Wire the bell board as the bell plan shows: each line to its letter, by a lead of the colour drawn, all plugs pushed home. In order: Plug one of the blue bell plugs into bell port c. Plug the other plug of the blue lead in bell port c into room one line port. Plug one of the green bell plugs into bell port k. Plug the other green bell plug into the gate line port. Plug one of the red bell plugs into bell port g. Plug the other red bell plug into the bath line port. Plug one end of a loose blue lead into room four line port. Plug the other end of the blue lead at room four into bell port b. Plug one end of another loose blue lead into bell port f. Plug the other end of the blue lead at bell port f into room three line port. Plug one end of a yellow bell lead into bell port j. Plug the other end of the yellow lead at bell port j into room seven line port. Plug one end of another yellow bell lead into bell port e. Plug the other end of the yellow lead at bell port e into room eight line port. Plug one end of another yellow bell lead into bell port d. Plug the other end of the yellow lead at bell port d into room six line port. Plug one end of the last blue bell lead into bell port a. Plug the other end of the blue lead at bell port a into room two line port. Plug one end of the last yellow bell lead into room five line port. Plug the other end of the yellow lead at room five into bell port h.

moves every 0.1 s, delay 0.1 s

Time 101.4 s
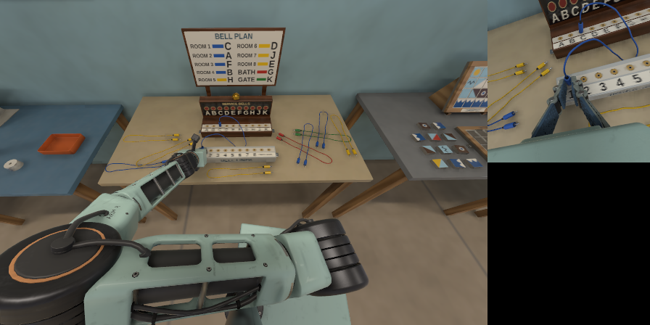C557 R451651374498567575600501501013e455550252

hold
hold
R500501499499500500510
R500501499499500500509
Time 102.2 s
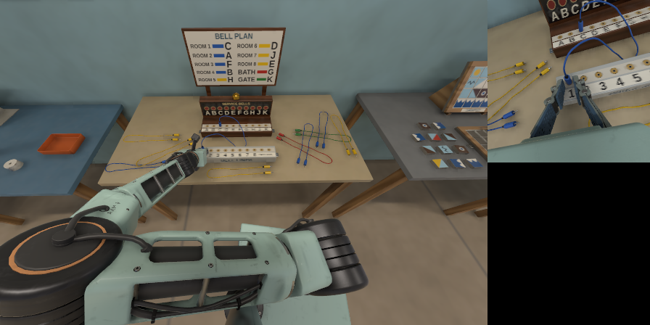C557 R451651373499568574600500501022e456549254

R500479483492500500500
R501470478489500500500e548429529
R500462475487500500500e563426535
R500457474485500500500e574433539
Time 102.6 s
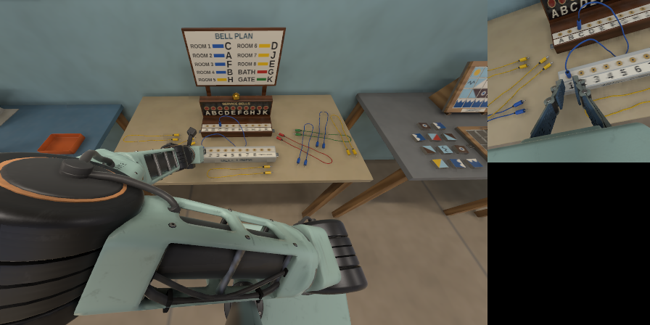C557 R452641365499576565600500501022e468528261

R500451476484500500500e575447535
R500446476483500500500e570461525
R500450477484500499500
R499464483487500499500
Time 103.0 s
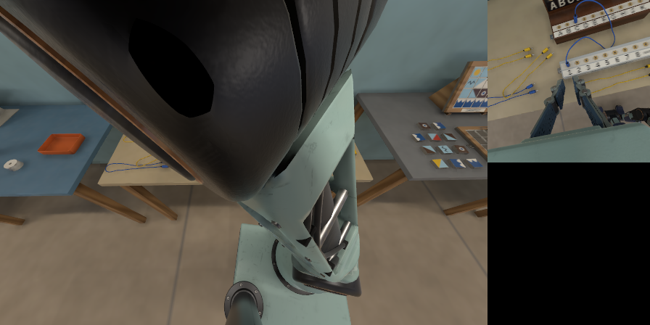C557 R452620354499589546600501501022e498504273

R498477489491500500500
R499490495
hold
hold
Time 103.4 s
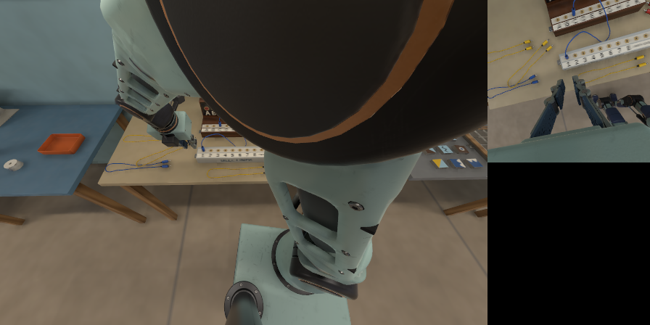C557 R452611350499593537600501501022e508500275

hold
hold
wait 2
Re504500505
Re506499508
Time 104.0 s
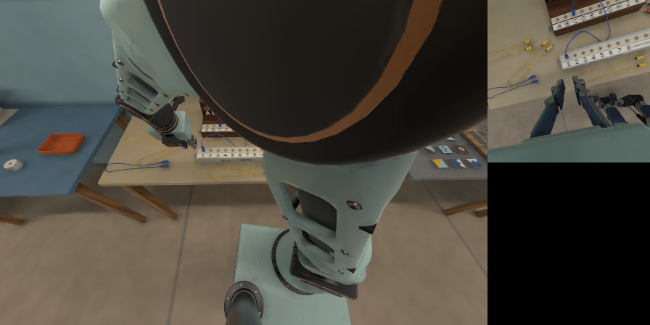C557 R452611350499593536600500501022e508500275

hold
Re504500505
hold
hold
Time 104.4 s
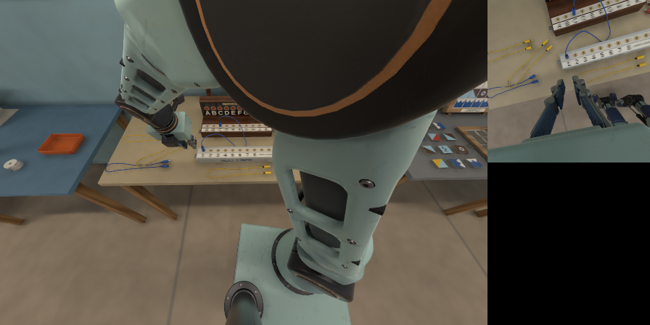C557 R452611350499593537600500501022e510500278

hold
hold
B500499500
B501495501
B503490503
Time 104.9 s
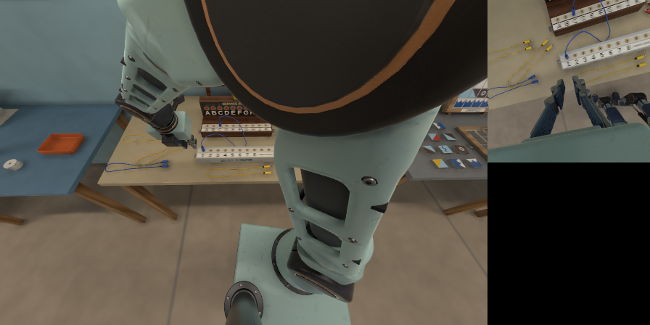C557 R452611350499593536600500501022e510500278

B505485505
B506481506
R501500500 B507477507
B508474509
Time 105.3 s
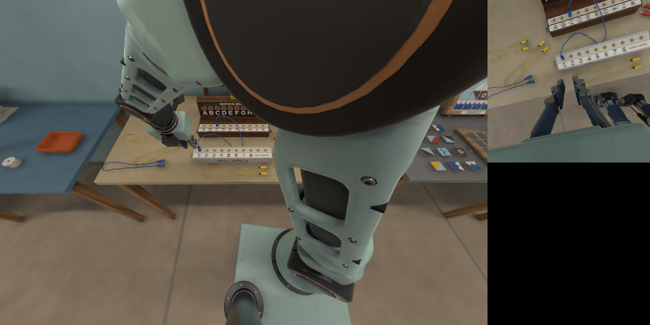C557 R452611350499593536600500501022e509500278

B510470510
B510468510
B511465511
B511464511
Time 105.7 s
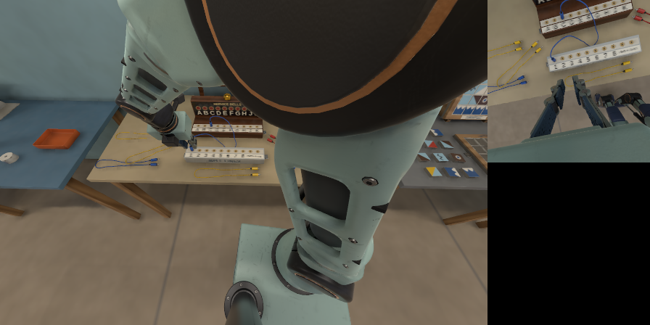C557 R452611350499593536600500501022e509500278

B512464511
B512464512
B512464512
B511464511
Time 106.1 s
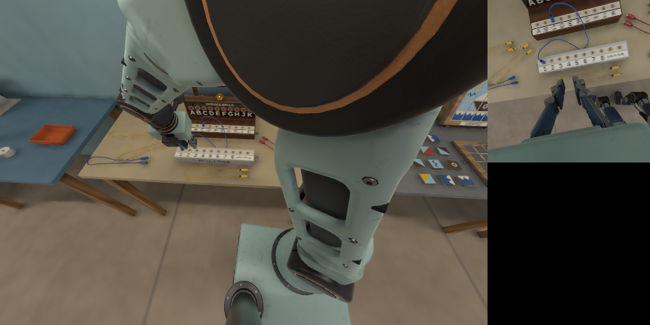C557 R452611350499593536600500501022e509500277

B510467510
B509469510
B509472509
B508475508
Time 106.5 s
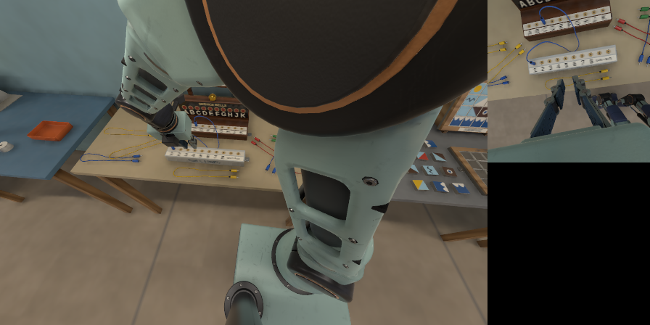C557 R452611350499593537600500501022e509500278

B507478507
B505482506
B504487504
B503492502
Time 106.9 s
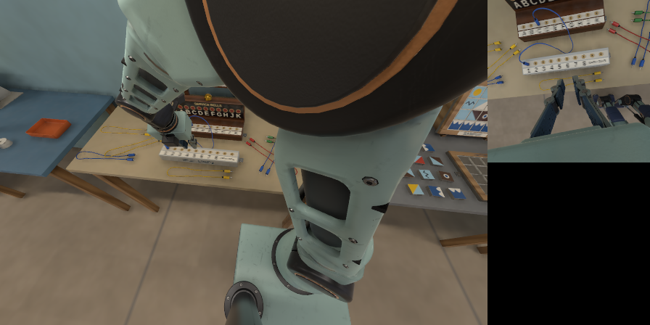C557 R452611350499593536600501501022e510500278

hold
hold
hold
hold
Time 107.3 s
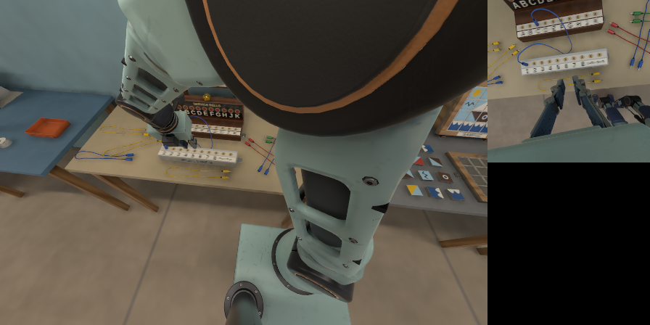C557 R452611350499593536600500501022e511500278

hold
R504501503496505500500
R510503508492510500500
R524507518487517501500
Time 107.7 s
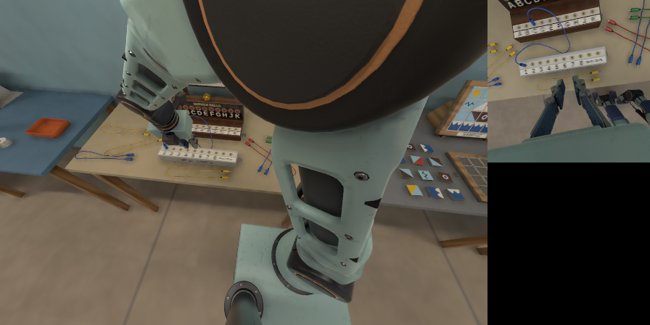C556 R453612351501594533600500496022e510501279

R538510527483523503500
R548513534481526505500
R550514535482527507500
R552514536483529508500
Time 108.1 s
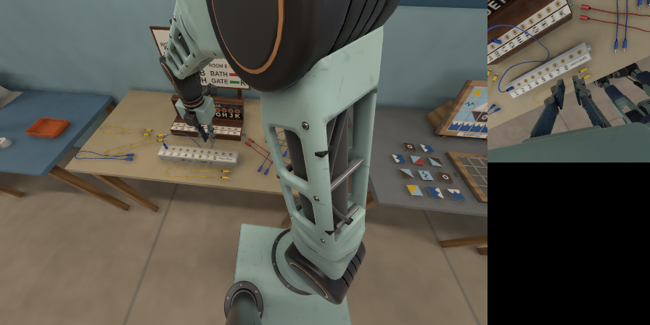C557 R470616363503600507593500463022e509504291

R553515536485530509500
R552515535487530511500e518518540
R553515534489530512500
R553515534491530513500
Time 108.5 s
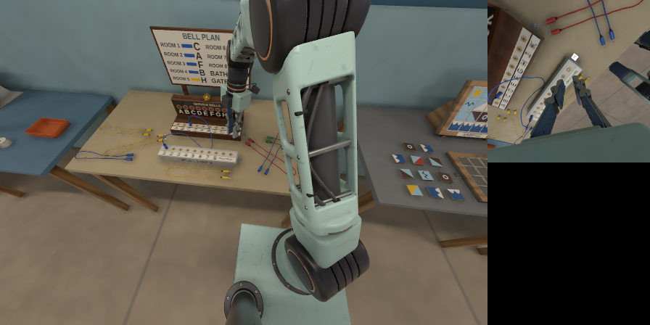C557 R493623379485598487566500425022e516512310

R553515534492530513500
R553515533494530514500
R552515532496530515500
R554516532498530516500
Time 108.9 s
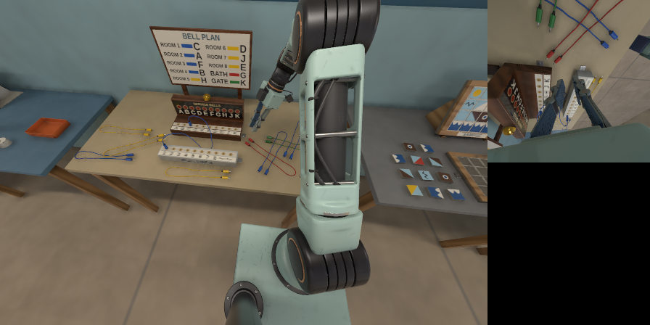C557 R517629394459590488526500404022e531521325

R551518530499529515500e542522516
R541524525501528514500e536520512
R529528517502525512500
R517529509502519509500
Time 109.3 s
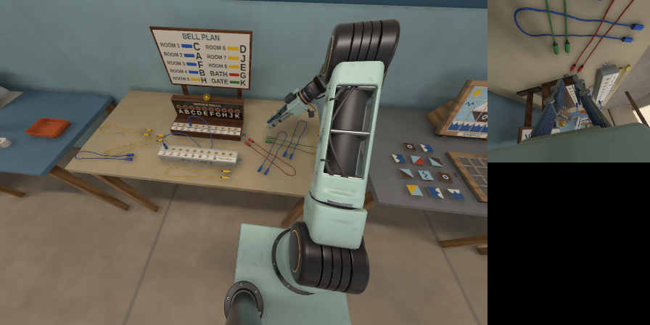C557 R537639406439578509484499401022e550531333

R507526503502513506500
R500516500502507502500
R499505499501503500500
hold
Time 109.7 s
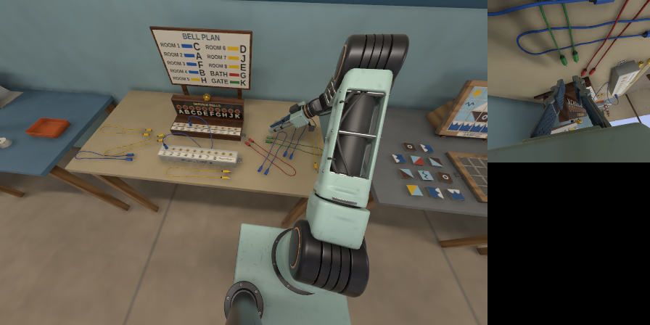C557 R540648407435573522468500405022e558536335

hold
hold
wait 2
R499500500
hold
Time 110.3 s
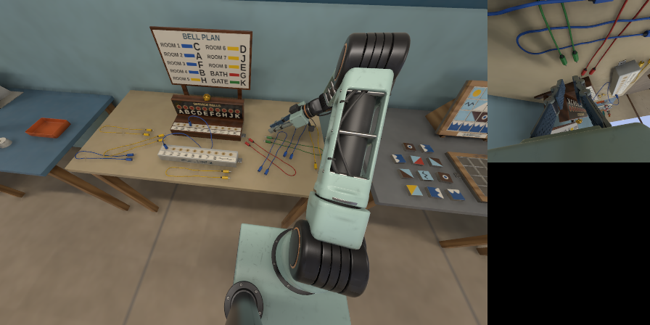C557 R540647407436573522467500405022e557536335

hold
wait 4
R500508500500499500500
R500516501500498500500
R501522501500497499500
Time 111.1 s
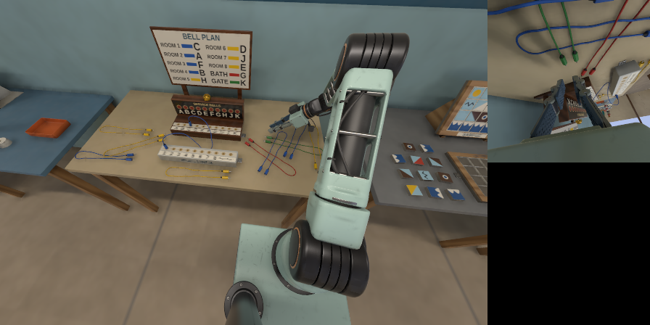C556 R540648407435573522468500405022e558536335

R501523501500497499500
R501521500500498499500
R501516500
R500513500e498509505
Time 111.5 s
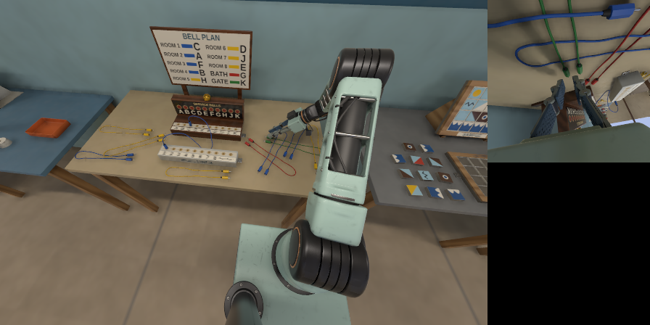C557 R540658407435574519472500404022e559544339

R500512500
R499507500
hold
R500500500
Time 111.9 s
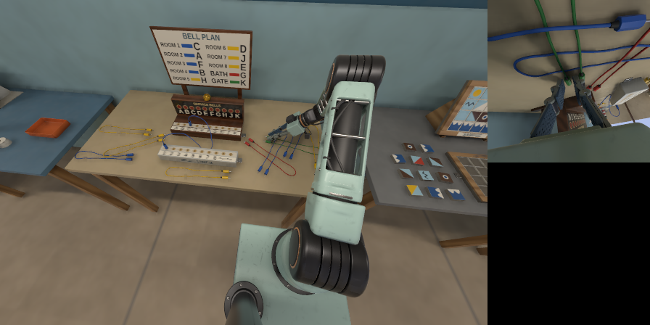C557 R540663407435574519472500404022e559547340

R500500500500500500478
hold
hold
hold
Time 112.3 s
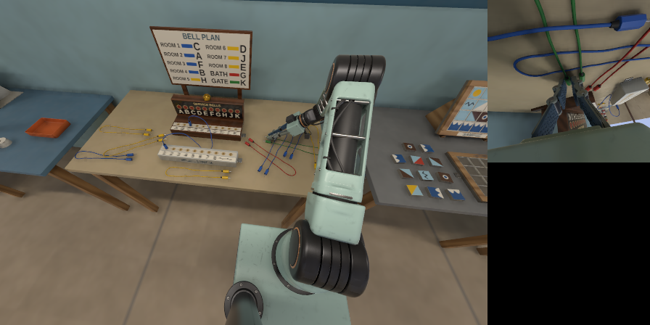C557 R540663408436574519472500404014e559547341

hold
hold
hold
hold
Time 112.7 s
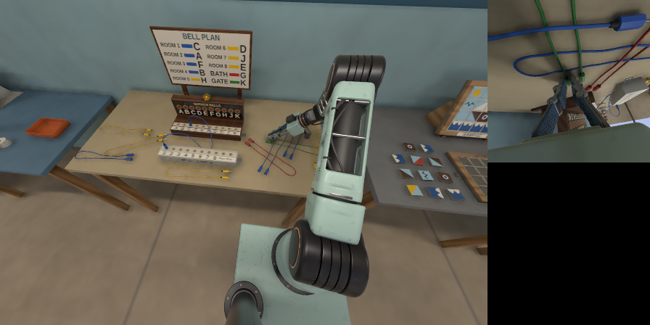C557 R540663408436574519472500404013e559547341

R500489500
R498476501500499499500
R490459502499497498500
R481449502498495496500
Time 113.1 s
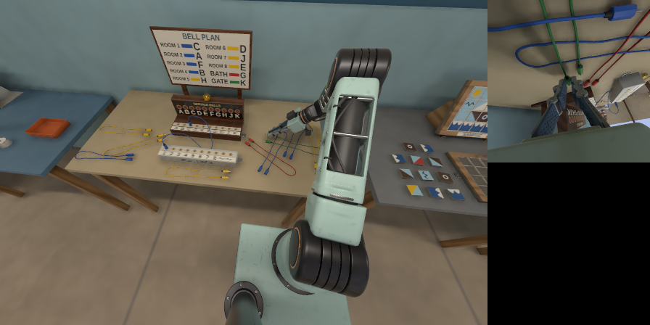C557 R539655408436575518473500404013e558543339

R473445501498491492500
R469447498498486488500e461471485
R467459492498481484500e456478487
R468474486499477480500
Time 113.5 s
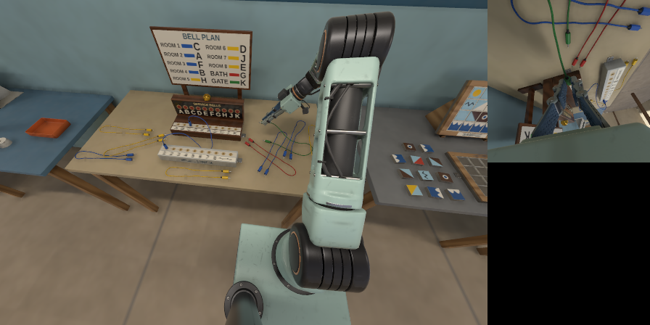C557 R527632407446584507489501401013e545529332

R471486483501475477500
R473493483503474477500
R474496485505474477500
R475497489507474478500
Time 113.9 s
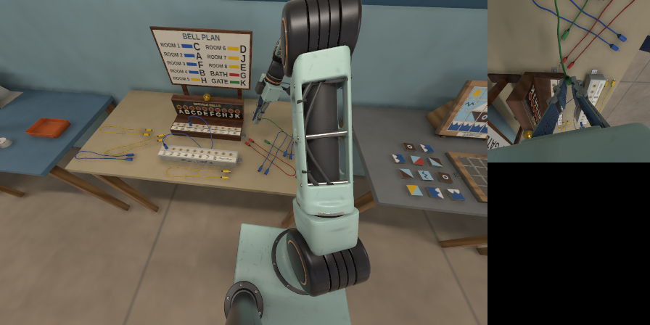C557 R515626400477597495527501404013e527522326

R477497492509475479500
R478498496511475480500
R478498500514474481500
R480499506515474483500e469494473
